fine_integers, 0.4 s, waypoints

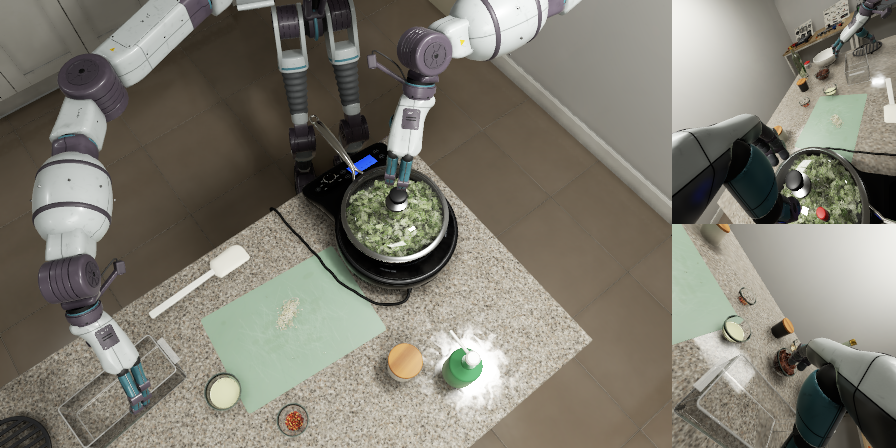R 955 -620 1076, 22 -33 -92, 85 52 1, 119, tips 22 -28 143, 30 144 144, 6 145 145. L 664 44 1208, 2 0 -100, -95 33 -2, 60, tips 21 -18 153, 33 -98 154, 9 -98 155. Base. Camera 1247 -213 2250, -41 8 -91, 21 98 0
95483,-61959,107618,13566,24116,-2678,11900,2179,-2757,14291,3004,14415,14425,575,14457,14541,66414,4413,120767,-18160,25453,-189,6000,2130,-1772,15280,3349,-9775,15440,859,-9849,15456,0,0,0

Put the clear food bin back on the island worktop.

91403,-59464,114617,14846,26446,-924,11900,2181,-2780,14280,3008,14448,14388,595,14481,14525,60470,3988,125080,-18156,25464,-121,6059,2134,-1751,15284,3346,-9793,15442,855,-9830,15424,0,-2,-1
